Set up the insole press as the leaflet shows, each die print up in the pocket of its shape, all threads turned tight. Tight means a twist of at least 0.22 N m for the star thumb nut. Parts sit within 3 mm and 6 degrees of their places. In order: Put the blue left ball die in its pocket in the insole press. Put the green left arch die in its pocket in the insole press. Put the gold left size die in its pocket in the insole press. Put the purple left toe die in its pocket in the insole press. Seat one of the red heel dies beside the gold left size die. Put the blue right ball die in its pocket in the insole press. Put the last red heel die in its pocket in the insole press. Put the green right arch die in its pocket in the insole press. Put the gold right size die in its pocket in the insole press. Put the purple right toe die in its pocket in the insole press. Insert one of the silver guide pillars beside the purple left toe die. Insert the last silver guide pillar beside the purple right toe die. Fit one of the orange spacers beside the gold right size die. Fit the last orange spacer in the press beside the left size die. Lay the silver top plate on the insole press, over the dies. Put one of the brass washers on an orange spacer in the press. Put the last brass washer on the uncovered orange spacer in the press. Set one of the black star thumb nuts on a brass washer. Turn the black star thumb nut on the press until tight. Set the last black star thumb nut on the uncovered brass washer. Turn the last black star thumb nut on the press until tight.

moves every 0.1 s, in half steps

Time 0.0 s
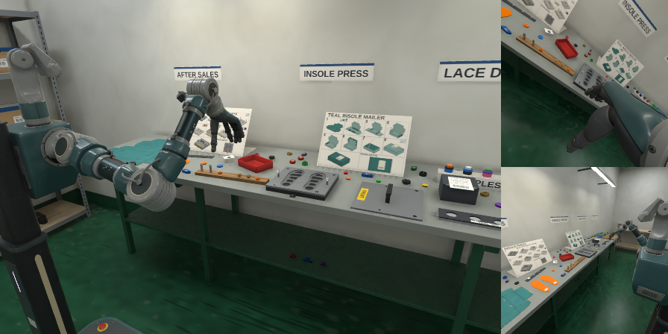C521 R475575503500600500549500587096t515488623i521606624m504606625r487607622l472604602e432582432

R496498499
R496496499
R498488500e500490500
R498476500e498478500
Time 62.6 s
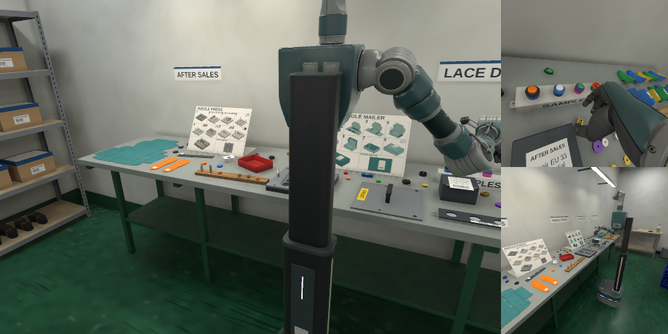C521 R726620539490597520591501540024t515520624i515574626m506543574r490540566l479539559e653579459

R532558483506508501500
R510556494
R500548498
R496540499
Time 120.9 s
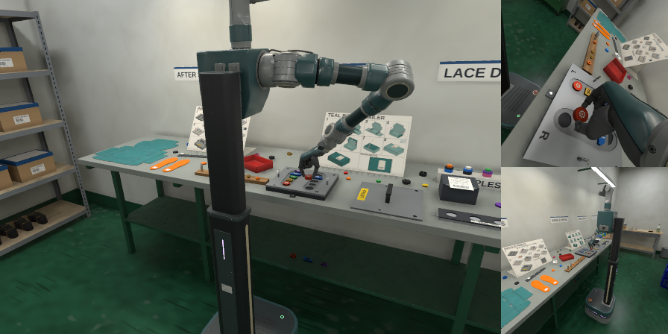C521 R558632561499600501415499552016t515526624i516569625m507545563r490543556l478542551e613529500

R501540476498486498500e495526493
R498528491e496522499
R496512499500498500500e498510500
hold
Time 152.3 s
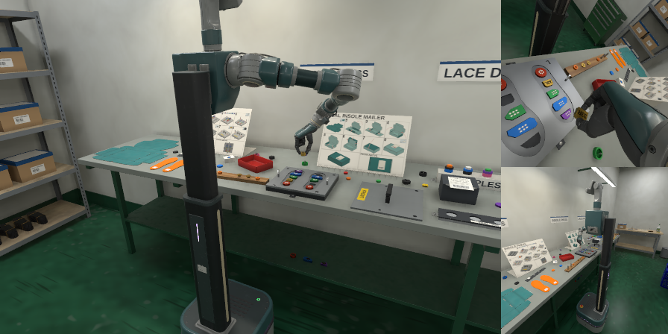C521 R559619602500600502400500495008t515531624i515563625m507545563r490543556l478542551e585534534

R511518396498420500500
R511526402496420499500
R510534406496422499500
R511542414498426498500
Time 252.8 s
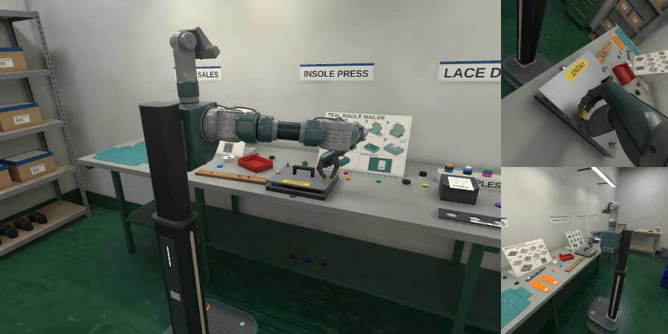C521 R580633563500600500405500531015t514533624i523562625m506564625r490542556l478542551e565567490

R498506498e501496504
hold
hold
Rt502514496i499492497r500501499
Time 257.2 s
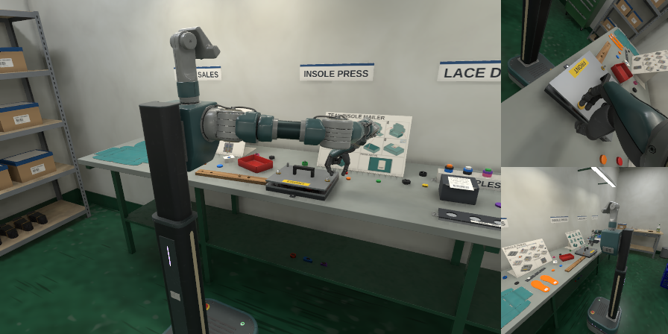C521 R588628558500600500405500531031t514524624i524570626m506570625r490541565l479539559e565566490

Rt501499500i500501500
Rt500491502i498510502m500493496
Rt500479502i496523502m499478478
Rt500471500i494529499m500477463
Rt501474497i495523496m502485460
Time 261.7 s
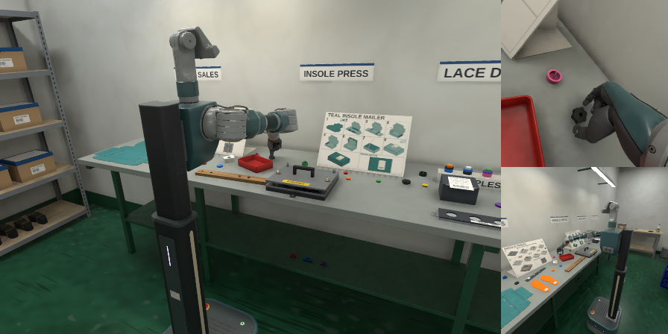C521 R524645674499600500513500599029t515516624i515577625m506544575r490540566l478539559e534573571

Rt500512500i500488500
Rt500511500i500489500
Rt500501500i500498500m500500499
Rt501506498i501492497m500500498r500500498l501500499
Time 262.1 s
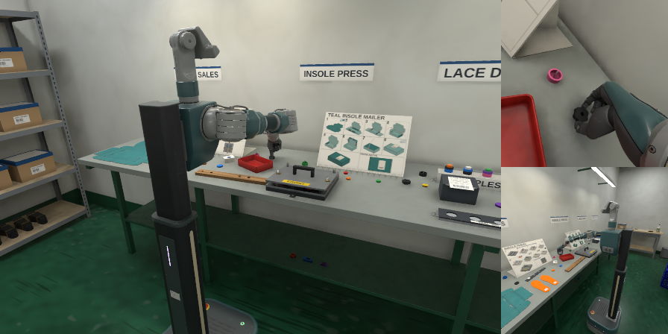C521 R524646674499600500513500599018t515524625i515569626m506544574r490540566l478539559e534573571

Rt502513496i502486495m500500497r500500497l501500497
Rt502516496i502485496m500500497r500500497
R496494499t502518496i502485496m500500497r500500497l501500497
R495480497m500500497r500500497e502486502
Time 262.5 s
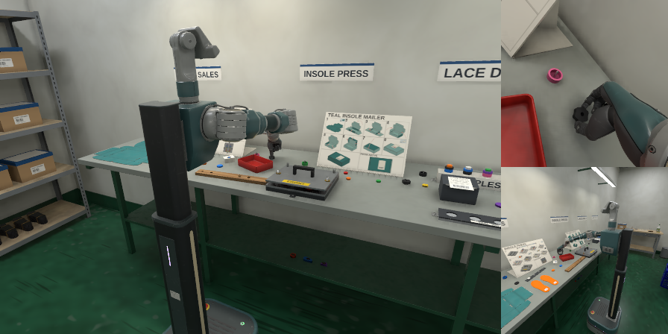C521 R524647674499600500513500599016t515525624i515568625m506544571r490540562l479539556e534573571

R493458496i502484496m500500497r500500497l500500498e506470501
R488428491500496500500t501516496m500500497r500500497l500500498
R477408485500492500500
R453410469500478500500m500500497r500501497l500501498
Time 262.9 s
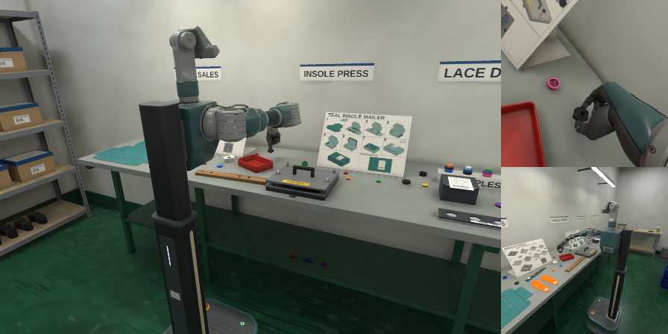C521 R521633672499600500511500599016t515525624i515568625m506544567r490540559l479539554e538564569

R430428454498462500500
R420454444498454500500m500500497e528478475
R422476444500456500500m500501498r499501499l500501499e523488478
R431486452500464500500
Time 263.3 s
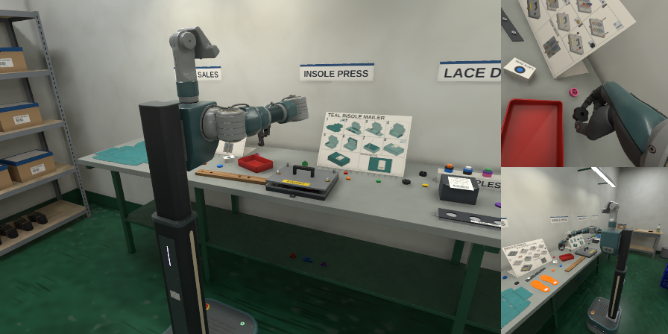C521 R507622662500600500482500598016t515525624i515568625m506544564r490541557l479540552e544558563

R443484463500474500500
R453486473498482500500r500502499l500501499
R465488480498488500500
R480492489
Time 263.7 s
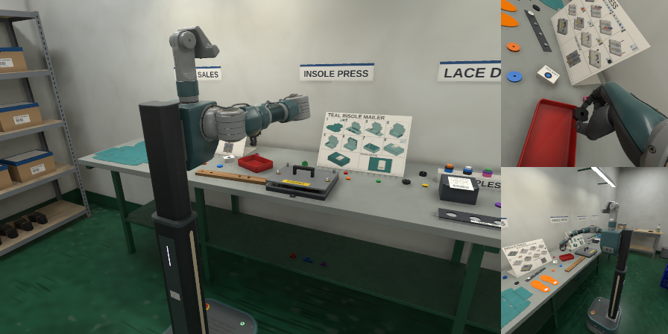C521 R497619656500600500467500595017t515525624i515568625m506545563r490543556l478542551e545557562

hold
R497500497500500502500
hold
hold
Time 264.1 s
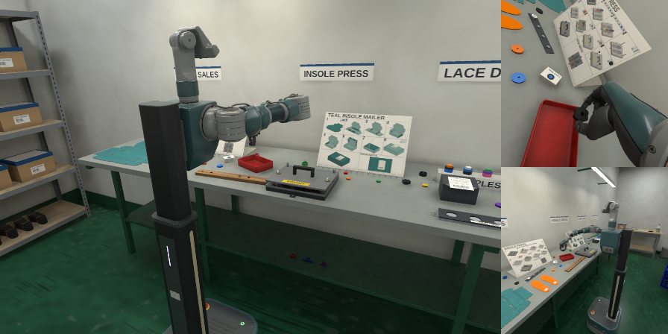C521 R496619656500600500467500594017t515525624i515568625m506545563r490543556l478542551e546557561

R496498499 B499496500
B498489500
B497479500
B495471500
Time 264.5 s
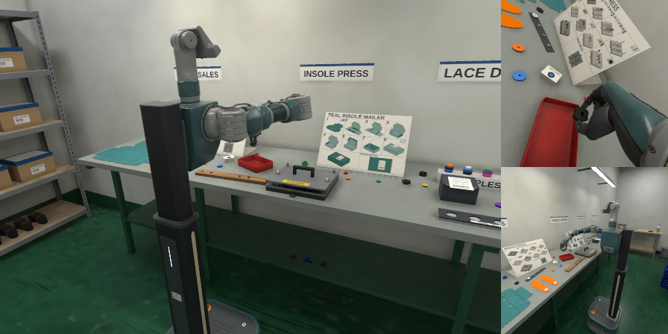C521 R499619653500600499467500594017t515525624i515568625m506545563r490543556l478542551e549557559

B493463500
B492458500
R498498498 B491453501
B491449501
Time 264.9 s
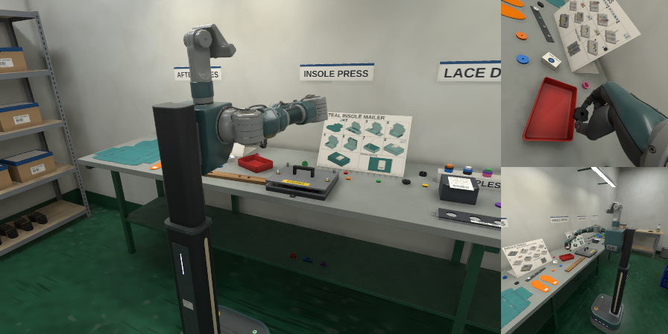C521 R513619642500600500467500594017t515525624i515568625m506545563r490543556l478542551e562557548

B490446501
B490444500
B490444500
B490446501
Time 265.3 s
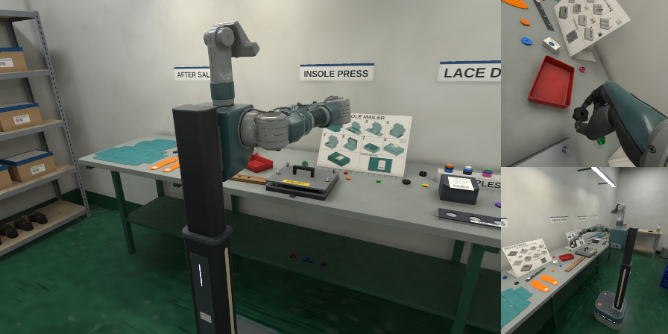C521 R531619627499600500466500594017t515525624i515568625m506545563r490543556l478542551e581557533

B491449501
B491452501
B492457500
B493463500
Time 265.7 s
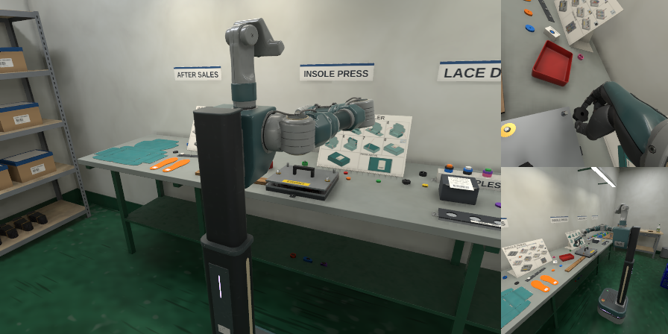C521 R547619614499600500466500594017t515525624i515568625m506545563r490543556l478542551e596557520

B495470500
B496478501
B498487500
B499495500
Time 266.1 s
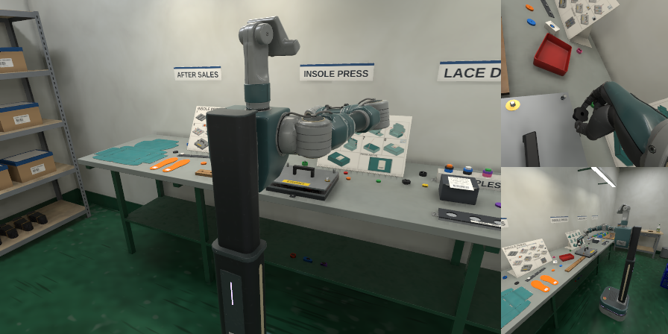C521 R555619607499600500466500594017t515525624i515568625m506545563r490543556l478542551e604557514

hold
hold
hold
hold
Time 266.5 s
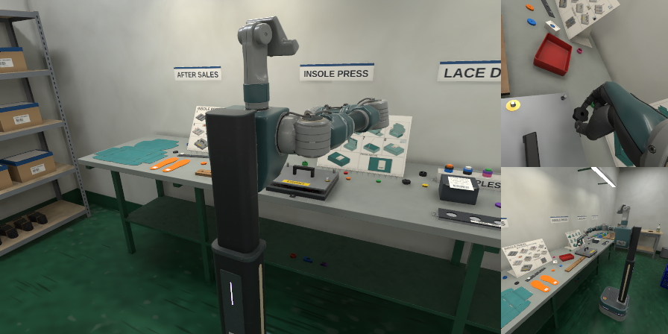C521 R554619608500600500466500594017t515525624i515568625m506545563r490543556l478542551e604557514

hold
hold
hold
R484484500500492500500
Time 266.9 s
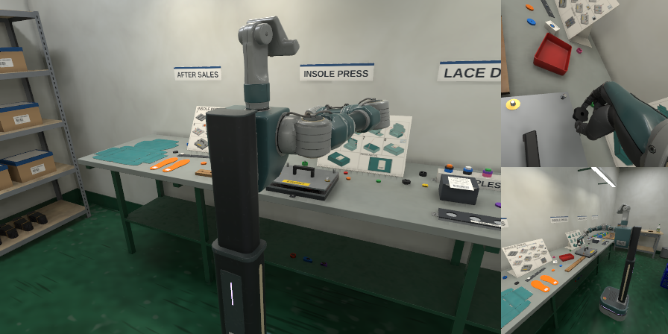C521 R555619608499600500466500594017t515525624i515568625m506545563r490543556l478542551e604557513

R470470497500482500500
R443466481500466500500
R420472462500452500500
R411490439500454500500e497506503
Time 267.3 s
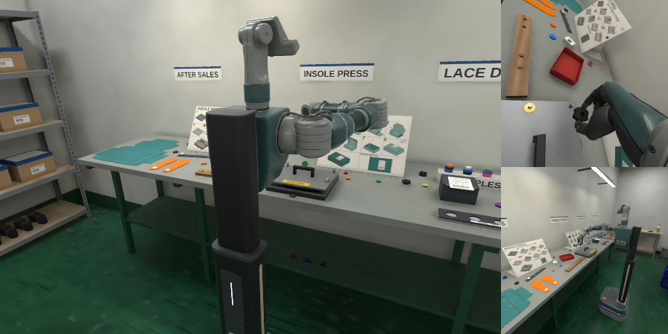C521 R547614605499600500450500587017t515525624i515568625m506545563r490543556l478542551e603557515

R416510426500464500500e505506495
R428530429500474500500e503510497
R440542446500480500500
R460548469500488500500
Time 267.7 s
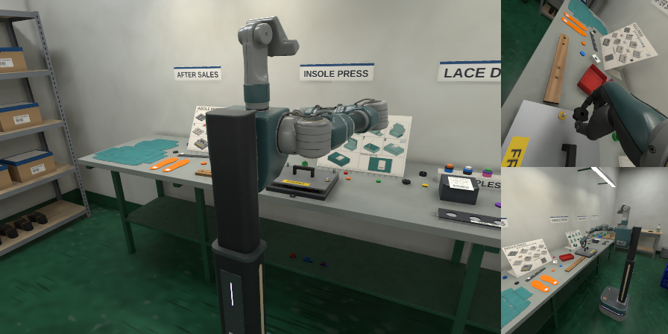C521 R529618590500600500429500571017t515525624i515568625m506545563r490543556l478542551e604559515

R478548487500494500500
R491544494500496502500
R497534497
R498520498
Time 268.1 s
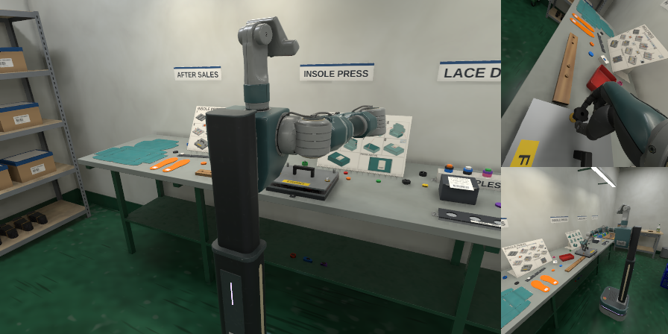C521 R527627589499600500427499568017t515525624i515568625m506545563r490543556l478542551e603564515

R496506499
hold
hold
hold
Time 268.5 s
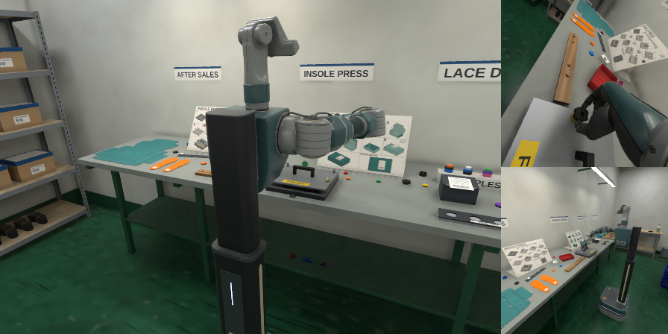C521 R527628589499600500427499568017t515525624i515568625m506545563r490543556l478542551e603565515

R500502502
R499504504
R497506503
R497506503
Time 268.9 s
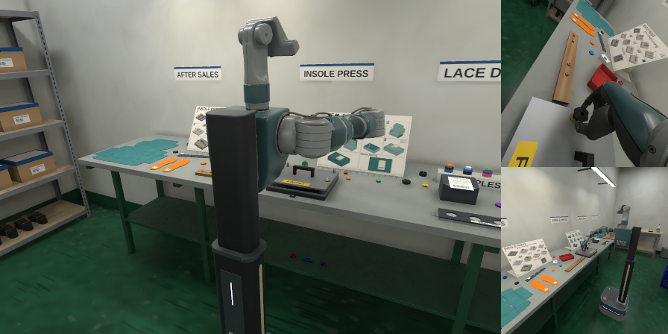C521 R527629590499600500427499568017t515525624i515568625m506545563r490543556l478542551e602565515

R498506502500500498500
R498506502
R498506500
R498508500
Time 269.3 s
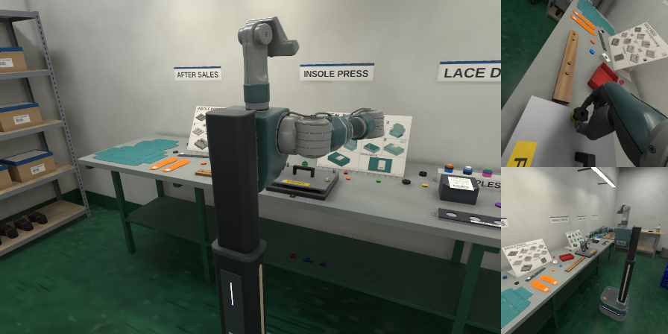C521 R527630590499600500427499568017t515525624i515568625m506545563r490543556l478542551e602566516

R496510499
R496512499
R497512497
R498510498
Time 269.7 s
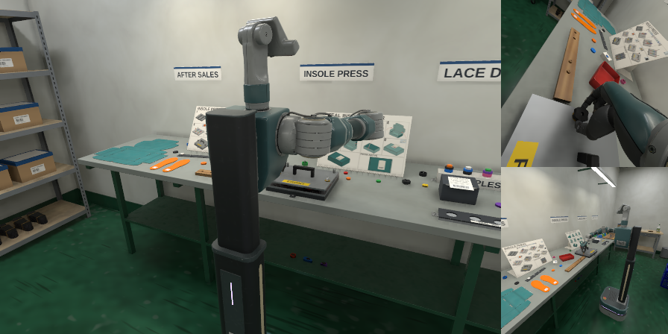C521 R527633590499600500427499568017t515525624i515568625m506545563r490543556l478542551e602568516

R498506500
hold
hold
R497504497498528500500e501516496
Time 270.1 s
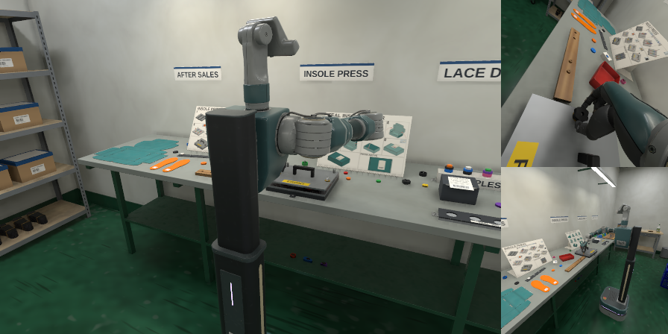C521 R527633590499600500428499569016t515525624i515568625m506545563r490543556l478542551e602568516

R495502497498556500500e502540490
R495502497500574500500e494566490
R496502499500586498500e482566500
R496500499502580498500t503510498i501490498
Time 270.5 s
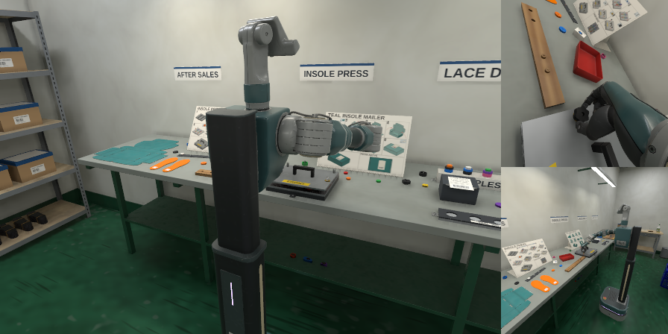C521 R527633590500600500474500597016t513525624i515568625m506545563r490543556l478542551e600578515

R496500499502548498500t500501500i500498500
Rt500499500i500501500
Rt500499500i500501500
Rt501499500i500502500
Rt501498500i500502500
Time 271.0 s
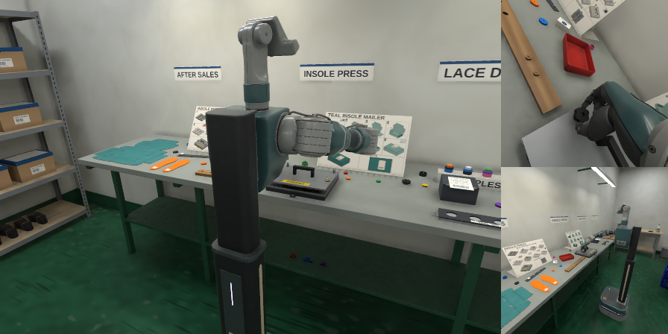C521 R527633590500600501487499599020t512523624i515570626m506545563r490543556l478542551e598581516

Rt501493500i500506500m500499503r500498502l500499502
Rt502495500m500499507r500499504l500499503
Rm500498507r500497504l501498506
Rm500500506r500499505l501499504
